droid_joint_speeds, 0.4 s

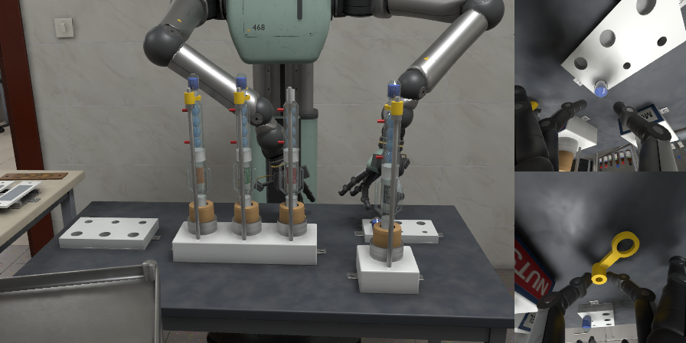R joints 76 9 -125 97 -33 -17 -6, 382 74 33, 2 34 -94, -100 6 0, 15, tips 0 -19 144, 23 98 133, 0 14 146, -23 98 134. L joints 83 60 -123 113 -38 -18 -1, 444 262 88, 19 -19 -96, 71 70 0, 39, tips 0 29 145, 23 -103 129, 0 -28 146, -23 -102 129. Torso joints 794. Base. Camera 1784 99 611, -95 -10 -31, -9 100 -3

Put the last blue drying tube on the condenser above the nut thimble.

[0.30, 0.16, 0.22, 0.41, -0.31, 0.00, 0.33, 0.99, 0.000, -0.010, 0.006, 0.000, -0.016, 0.011, 0.000, 0.019, 0.010, 0.000, -0.021, 0.012, 0.00, 0.00, 0.00, 0.00, 0.00, 0.00, 0.00, 0.69, 0.000, 0.000, 0.000, 0.000, 0.000, 0.000, 0.000, 0.000, 0.000, 0.000, 0.000, 0.000, 0.000, 0.000, 0.000, 0.000]
